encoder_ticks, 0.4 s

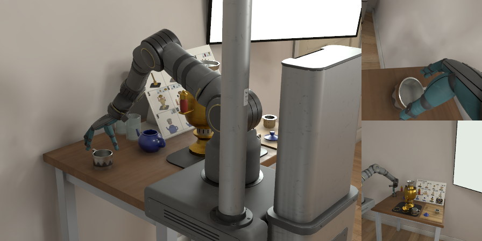R joints -1 59 -23 76 75 45 -99, 610 -41 71, -1 0 -100, 80 60 -1, 80, tips 13 -7 104, 20 86 105, 6 85 105. Torso joints 565. Base. Camera -629 917 730, 64 -69 -35, -73 -68 -1
2031,2715,1791,2916,2901,2556,921,80,13,-7,104,20,86,105,6,85,105,565,0,0,2048

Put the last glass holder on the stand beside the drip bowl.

2038,2728,1795,2900,2905,2554,917,79,13,-7,105,20,86,106,6,85,105,565,0,0,2048
